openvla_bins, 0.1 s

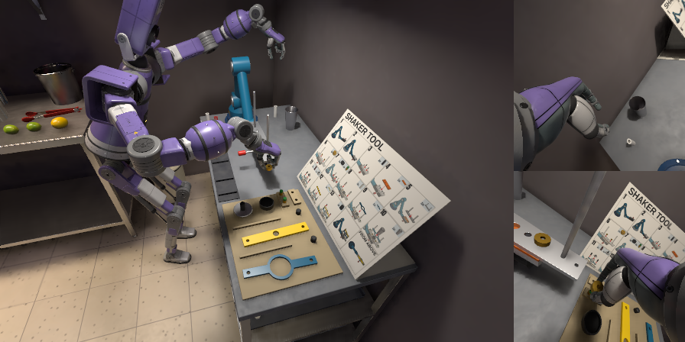R 46 -18 994, 2 75 66, 97 -17 17, 10, tips 15 30 124, 15 65 125, 7 44 63, -10 43 56. L 101 -593 1347, 1 76 65, -98 -12 15, 20, tips 16 -22 124, 15 -72 126, 6 -43 74, -10 -40 66. Base. Camera 796, -1 -76 -65

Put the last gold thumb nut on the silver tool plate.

115 116 130 128 128 128 0 128 128 128 128 128 128 128 128 128 128 128 128 128 128 128 128 128 128 55 128 128 128 128 128 128 128 128 128 128 128 128 128 128 128
